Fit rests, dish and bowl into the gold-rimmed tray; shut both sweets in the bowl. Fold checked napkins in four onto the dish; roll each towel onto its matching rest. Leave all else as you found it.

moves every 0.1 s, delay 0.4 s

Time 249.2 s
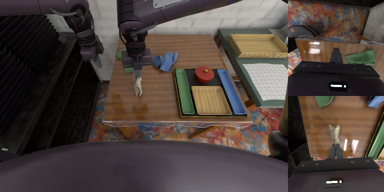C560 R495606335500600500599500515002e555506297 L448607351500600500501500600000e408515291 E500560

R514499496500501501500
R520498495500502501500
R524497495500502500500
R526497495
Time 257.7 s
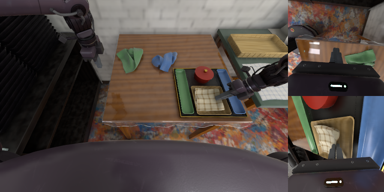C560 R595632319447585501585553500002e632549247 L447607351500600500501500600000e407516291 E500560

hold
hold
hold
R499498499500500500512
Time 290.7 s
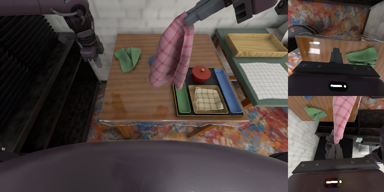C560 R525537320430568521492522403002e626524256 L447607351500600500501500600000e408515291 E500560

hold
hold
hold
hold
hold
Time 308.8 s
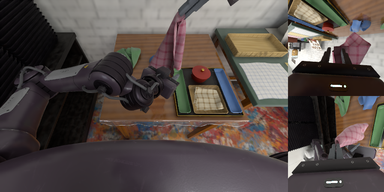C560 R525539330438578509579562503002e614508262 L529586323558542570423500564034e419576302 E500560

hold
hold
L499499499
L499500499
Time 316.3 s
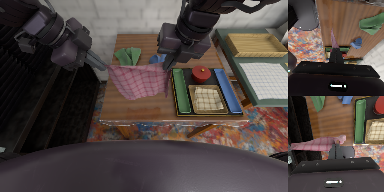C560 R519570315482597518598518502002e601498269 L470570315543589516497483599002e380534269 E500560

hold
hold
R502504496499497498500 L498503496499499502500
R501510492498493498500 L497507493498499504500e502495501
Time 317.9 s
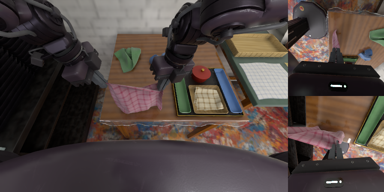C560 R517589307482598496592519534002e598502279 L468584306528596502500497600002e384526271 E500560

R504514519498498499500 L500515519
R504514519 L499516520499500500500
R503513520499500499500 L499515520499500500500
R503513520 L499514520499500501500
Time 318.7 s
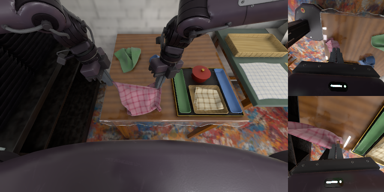C560 R516603320482597485589523540002e589507290 L468598320527596493502507600002e390523279 E500560

R504513522 L500514520500500501500
R504512522500500499500 L500514520
R504511521e488514512 L500514520
R503511520 L499514520
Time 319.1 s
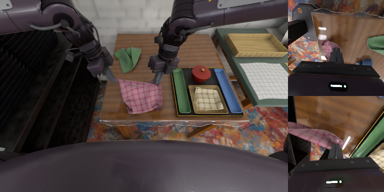C560 R516609329482597484588523541002e584511295 L468604329526596491502508600002e395525285 E500560

R503509515 L499511516
R503505510 L499507510
R503502505 L500504504
hold
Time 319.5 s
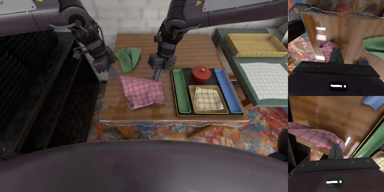C560 R516614338482597483589524540002e580515299 L468610338526596491502509600002e400527290 E500560

hold
hold
hold
R502499504 L498499505
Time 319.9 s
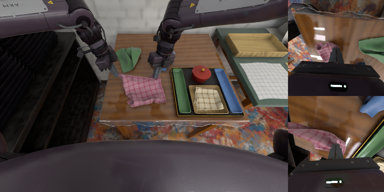C560 R516617343482597483589523540002e577518301 L468613343526596491502509600002e402528293 E500560

R501499508 L497498511
R499499513 L496498517
R498498516 L495497521
R498498517 L495496523
R498498517 L495496523
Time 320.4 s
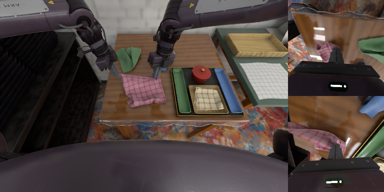C560 R516617344482597483588523540002e576518302 L468613344526596491502509600002e403528294 E500560

R498498516e484511508 L495497523
R498498516 L495497522
R499499513 L495498517
R500499508 L496498512
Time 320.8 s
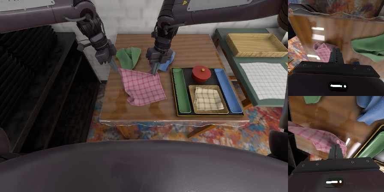C560 R514616350482597483589523540002e571519303 L466612353526596491502509600002e408527297 E500560

R502499503
L499500501
R504499500
hold
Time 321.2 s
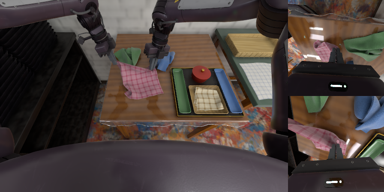C560 R512616357482597483588524540002e565523305 L464611362526596491502509600002e414527300 E500560

hold
hold
hold
R504493496 L500494495
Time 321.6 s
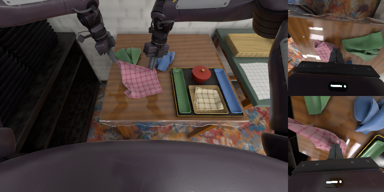C560 R511616358482597483589523540002e564523306 L464611364526596491502509600002e416527301 E500560

R505486493 L500486492
R505479490501500500500 L500478488501499501500
R505475488 L501473485
R506472488501500499500 L502471484501499500500e493485489
R506472488 L502471484501499500500e494484489
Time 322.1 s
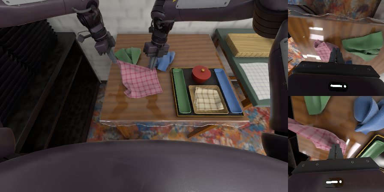C560 R511615358482597483589523540002e564522305 L464610363526596491502509600002e415527300 E500560

R505472487501500499500 L501471484e497481488
R505472487 L501471484501500501500e498481487
R506473484 L502472482e496486488
R505474481500500500500 L502474479e496485487
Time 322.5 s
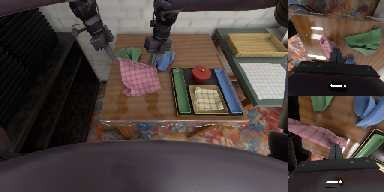C560 R512605354482597485589523540002e569516302 L465599358526596493501507600002e411521296 E500560

R505478477 L501479475e494484484
R505482473 L501483472e491489484
R505486471500500499500 L501486470499499500500e489495486
R504488471 L501487469e490493485
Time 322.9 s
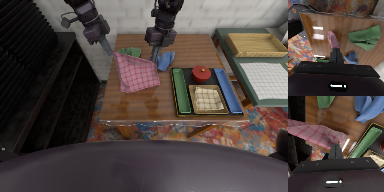C560 R513593348482597486589522541002e573509297 L466586351526596494502505600002e408514290 E500560

R504489471 L501488469498500501500e492490483
R504489471 L501489468e492493484
R504490470 L501490468498500500500e491498486
R504492468498499500500 L501491468497500500500e491500488
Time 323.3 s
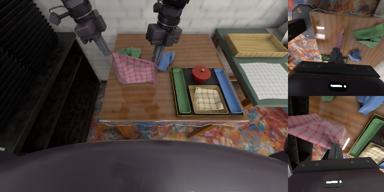C560 R514585337482597487589522541002e581505292 L466578339526596494501506600002e403509282 E500560

R504495467496499500500 L501495467496500501500e493496487
R504499467494499499500 L501499467495500501500e494496487
R503502466493499499500 L501502468495500500500e493501490
R503503466493500499500 L501503468494500500500
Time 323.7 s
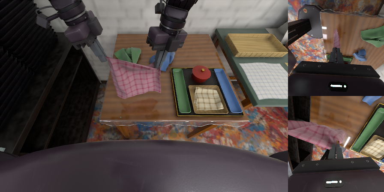C560 R514581325482597487589522541002e587503287 L467574326526596492502508600002e398506274 E500560

R503503466493499500500 L500504468494501501500
R503504466492499500500 L500504468494501501500
R503506467493499500500 L501506467495500500500
R503509468494499499500 L501509468495500500500
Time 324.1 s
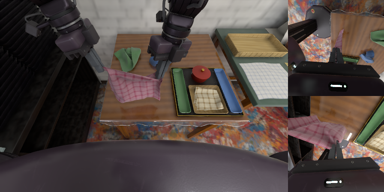C560 R515580311482596480588525540002e593504285 L467573313526595486502514599002e394506268 E500560

R503515470 L500515471e491509495
R502520474498500500500 L500521475498500501500e491511497
R502525480 L500525480e491516502
R502529486 L500529485
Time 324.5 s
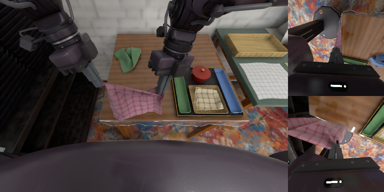C560 R515582297482594470588529538002e597508284 L468575299526594478503522597002e390510266 E500560

R502531492e497509509 L499531492
R502531496 L499531496
R502525498 L500525498
R503517499 L500518499
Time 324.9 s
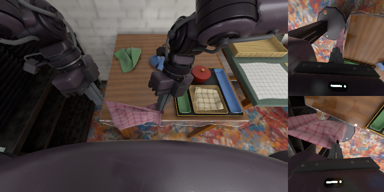C560 R515591287482593467588530537002e601513286 L468583289525593474504526597002e385515265 E500560

R502509499 L500509499
R502503499
hold
hold
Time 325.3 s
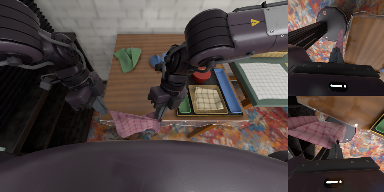C560 R515604285482592466588530536002e600518290 L468596286526593474504526596002e384520267 E500560

hold
hold
hold
hold
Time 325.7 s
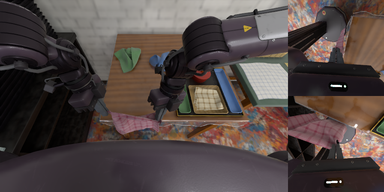C560 R515606285482593467588530537002e599519291 L468598286526593474504526597002e384521268 E500560

hold
hold
hold
hold
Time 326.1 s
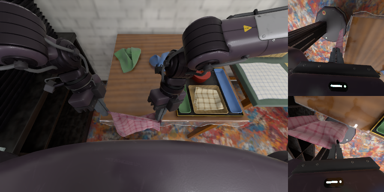C560 R515606285482593467588530537002e599519291 L468598286526593474504526597002e384521268 E500560

hold
hold
hold
hold
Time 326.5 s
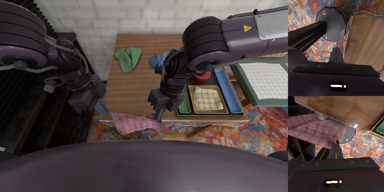C560 R515606285482593467588530537002e599519291 L468598286526593474504526597002e384521268 E500560

hold
hold
hold
hold
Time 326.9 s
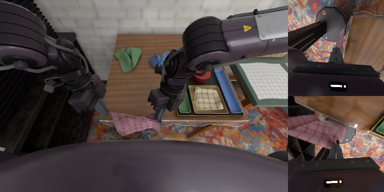C560 R515606285482593467588530537002e599519291 L468598286526593474504526597002e384521268 E500560

hold
hold
hold
R502502504 L499503504501500500500
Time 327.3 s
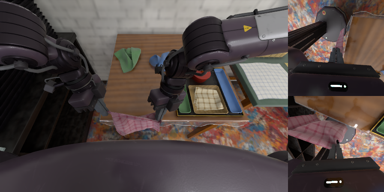C560 R515606285482593467588530537002e599519291 L468598286526593474504526597002e384521268 E500560

R502506510501499499500 L499507510502500500500
R502509515502500499500 L500511516502499501500
R502511518503500499500 L500513520503499501500
R503511521503500500500 L500513522504499500500e507498509
R503511521503500500500 L500512522504499500500
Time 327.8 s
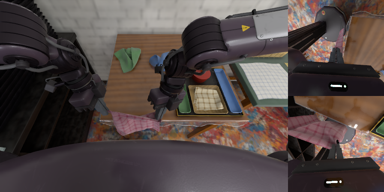C560 R515607286482593467588530537002e599519292 L468599288526593475504525597002e384521269 E500560

R503510521503500499500 L500511522503499501500
R502509521503500499500e491498505 L500511522503499501500
R502509522503500499500 L500511523503499500500
R502508521503500500500 L500510523503500500500
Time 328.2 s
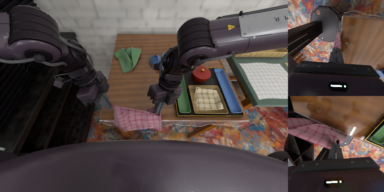C560 R515611294482594470588529537002e597520293 L468604297526594478503521598002e387521272 E500560

R503508521503500500500 L500510524503499501500
R503508522 L500510523503499501500
R503507524502500499500 L500508524503499500500
R502505525503500499500 L500506525503499500500
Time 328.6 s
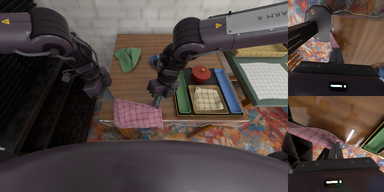C560 R515615304482595474588527538002e594520295 L468609307526595482503518598002e390521277 E500560

R502503525 L500504525e513497512
R503501525 L500502525502500501500
R503500525502500500500 L500500526
R503499525 L500501525502499500500
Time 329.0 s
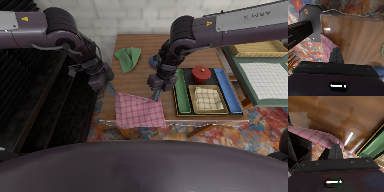C560 R515618314482596477588526539002e591521298 L468613317526595485502515599002e393522282 E500560

R503499524 L500501525502499500500
R503499524501500499500 L500500525
R503500525502500499500 L501500526502499501500
R503500524e485498505 L501501526e512508513
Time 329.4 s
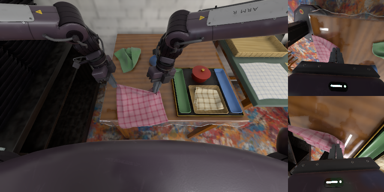C560 R515619325482596480588525540002e587522300 L468614329526596487503513599002e398521287 E500560

R503499524501500500500 L500501525502499500500
R502499524502500500500 L500500524
R503500519 L500500519502500500500
R503499512 L500501513
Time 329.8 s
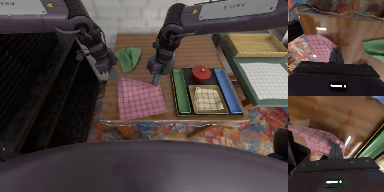C560 R515619336482597481589524540002e582522302 L468614340526596489502511599002e403521291 E500560

R503499506 L500500506
hold
hold
L500500500
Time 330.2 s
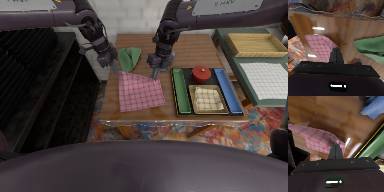C560 R515619345482597483588524540002e577522303 L468614349526596491502509600002e408523295 E500560

hold
hold
hold
R503499498501500499500 L500500495502497501500
L501501490504495502500
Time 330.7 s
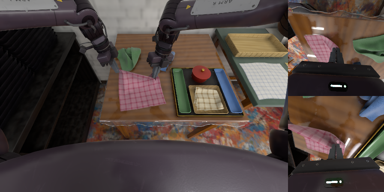C560 R515619346482597483588524540002e576522304 L468614350526596491502509600002e409524296 E500560

R504498497502500499500 L501501485506493502500
R504498496503500499500 L501502482508491501500
R504499496503500499500 L502502481509491501500
R503499496502500499500 L502502481509492501500
R503499496502500499500 L503503481509493501500
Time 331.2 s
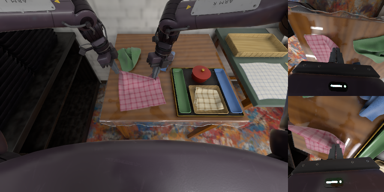C560 R515619345482597484589523540002e576522303 L468614348526597494499506600002e406524294 E500560

R503500496502500499500 L503504482509495500500e489502490
R503501494502500500500 L503504483509497500500
R503502492503500500500 L503504484509498501500
R503504488503500500500 L503505486508498502500
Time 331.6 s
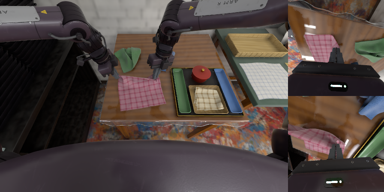C560 R516619344483598487589520541002e579521303 L469615341524597509487494599002e398525288 E500560

R504506485504501501500 L503505487507498502500
R504507484504500501500 L503506486507499501500
R503507485504500501500 L503507484509499501500
R502507486504500500500 L502509483509499502500
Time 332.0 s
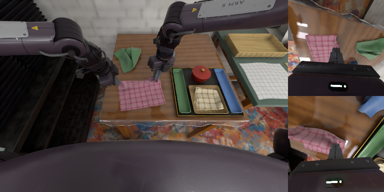C560 R517620342484598491589518542002e581521301 L470617334522595524481480596002e393526284 E500560

R503508487503500500500 L503509483509499502500
R503508488503500501500 L503510484509499501500e501514507
R503508489503501501500 L503511485508499501500e501517508
R502508490503501500500 L503511485508499501500e507511511
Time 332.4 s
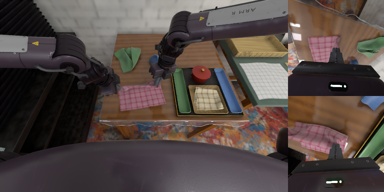C560 R518623335483598497589517542002e587522300 L471620328520592535480469593002e392528284 E500560

R502508489503500500500 L503511485508499501500e510510513
R503509488504500501500 L502511485508499501500e509517514
R503511487504500501500 L502511484508499502500e510523513
R502511487503500500500 L503511485507499502500e516521517
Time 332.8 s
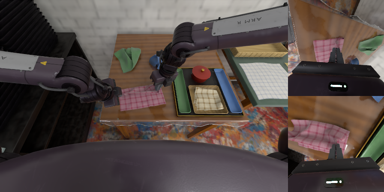C560 R519627330482598502589516542002e591524298 L472625322517587547479457588002e393533286 E500560

R502511488503500500500 L503511485506499501500e520517519
R502509490503500501500 L502509488505499501500
R502506492 L502506491504500501500
R501502496501500500500
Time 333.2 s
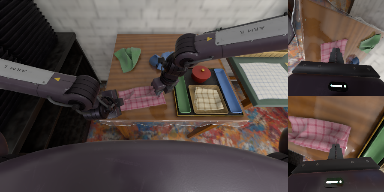C560 R520631326481598507589515543002e594525298 L473630315515581557479446581002e397539292 E500560

Re501504501
hold
hold
hold
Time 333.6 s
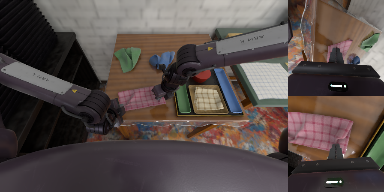C560 R520635321480597511589514543002e595528298 L474635310513576564479440577002e405547300 E500560

hold
hold
L501500498
hold
hold
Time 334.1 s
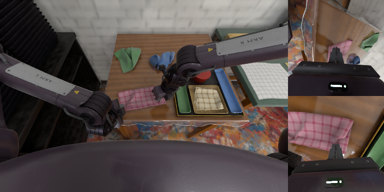C560 R520635321480597511589513543002e596528298 L474635310513576564479439577002e405547300 E500560

L501499499
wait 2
R500499499500500496500
R500498499500501493500
R500497499500501489500 L500499498
R500497498499500486500
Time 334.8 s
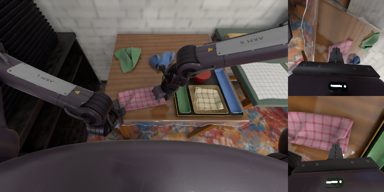C560 R520635321480597511589513543002e596528298 L474635310513576564479439577002e406547300 E500560

R500497498499500485500
R500497498500501485500
R500497499500501485500 L501498498
R500497499500501485500 L502498497501500500500
